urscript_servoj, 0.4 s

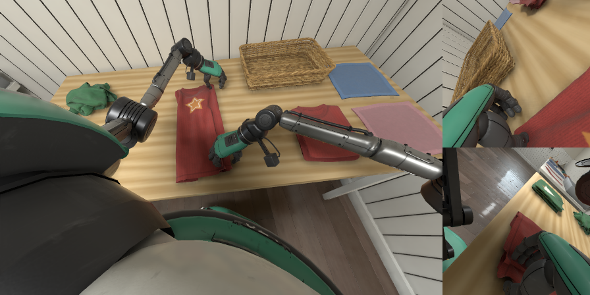R joints 75 17 -94 98 97 -55 -51, 299 127 25, -2 3 -100, -55 83 3, 37, tips 15 21 125, 21 73 125, 4 73 125, -13 74 122, -28 76 110. L joints 48 30 -12 55 62 -71 -72, 641 342 24, 19 9 -98, -55 83 -3, 34, tips 15 -23 124, 21 -71 126, 4 -72 125, -12 -72 122, -28 -74 110. Torso joints 257. Base. Head 26 54. Camera 111 32 493, 43 25 -87, 43 -90 -5
servoj([1.3088, 0.2902, -1.6473, 1.7127, 1.7006, -0.9593, -0.8908]) # right
rq_move(156) # right
set_thumb([0.015, 0.021, 0.125]) # right
set_index([0.021, 0.073, 0.125]) # right
set_middle([0.004, 0.073, 0.125]) # right
set_ring([-0.013, 0.074, 0.122]) # right
set_little([-0.028, 0.076, 0.110]) # right
servoj([0.8454, 0.5191, -0.2080, 0.9657, 1.0747, -1.2312, -1.2579]) # left
rq_move(165) # left
set_thumb([0.015, -0.023, 0.124]) # left
set_index([0.021, -0.071, 0.126]) # left
set_middle([0.004, -0.072, 0.125]) # left
set_ring([-0.012, -0.072, 0.122]) # left
set_little([-0.028, -0.074, 0.110]) # left
set_torso([0.257])
set_base([0.000, 0.000, 0.0000])
set_head([0.4493, 0.9483])

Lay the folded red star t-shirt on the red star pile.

servoj([1.3361, 0.3041, -1.6207, 1.7447, 1.7166, -0.9878, -0.8655]) # right
rq_move(133) # right
set_thumb([0.015, 0.016, 0.125]) # right
set_index([0.021, 0.077, 0.125]) # right
set_middle([0.004, 0.076, 0.125]) # right
set_ring([-0.013, 0.077, 0.122]) # right
set_little([-0.028, 0.079, 0.110]) # right
servoj([0.8543, 0.5337, -0.2068, 1.0151, 1.0714, -1.2686, -1.2149]) # left
rq_move(146) # left
set_thumb([0.015, -0.019, 0.124]) # left
set_index([0.021, -0.075, 0.126]) # left
set_middle([0.004, -0.076, 0.125]) # left
set_ring([-0.012, -0.076, 0.122]) # left
set_little([-0.028, -0.078, 0.109]) # left
set_base([0.000, 0.000, -0.0001])
